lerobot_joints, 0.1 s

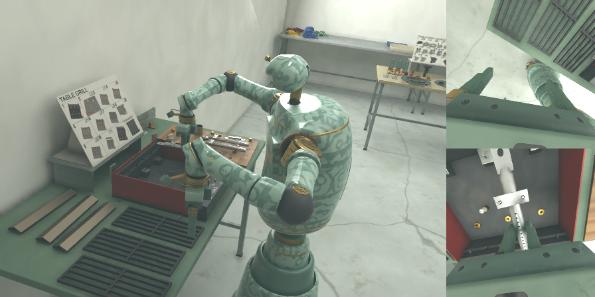R joints 107 49 -104 109 123 -98 105, 467 -229 166, 0 -1 -100, -27 -96 1, 21. L joints 117 82 -99 119 138 -120 78, 383 399 236, -1 0 -100, 0 -100 0, 110. Torso joints 309. Base. Camera 346 1387 925, -2 -91 -42, -100 -2 10
{"right_j1.pos": 107.2, "right_j2.pos": 48.8, "right_j3.pos": -103.9, "right_j4.pos": 109.3, "right_j5.pos": 123.2, "right_j6.pos": -98.3, "right_j7.pos": 105.4, "right_grip.pos": 19, "left_j1.pos": 117.1, "left_j2.pos": 82.5, "left_j3.pos": -99.2, "left_j4.pos": 119.4, "left_j5.pos": 138.0, "left_j6.pos": -120.4, "left_j7.pos": 78.4, "left_grip.pos": 100, "t1.pos": 309.0, "forward.pos": 0.0, "left.pos": 0.0, "turn_left.pos": 0.0}

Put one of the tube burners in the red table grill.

{"right_j1.pos": 105.4, "right_j2.pos": 38.7, "right_j3.pos": -103.1, "right_j4.pos": 101.5, "right_j5.pos": 122.8, "right_j6.pos": -96.5, "right_j7.pos": 106.9, "right_grip.pos": 0, "left_j1.pos": 117.1, "left_j2.pos": 82.6, "left_j3.pos": -99.2, "left_j4.pos": 119.4, "left_j5.pos": 138.0, "left_j6.pos": -120.4, "left_j7.pos": 78.2, "left_grip.pos": 100, "t1.pos": 309.0, "forward.pos": 0.0, "left.pos": 0.0, "turn_left.pos": 0.0}
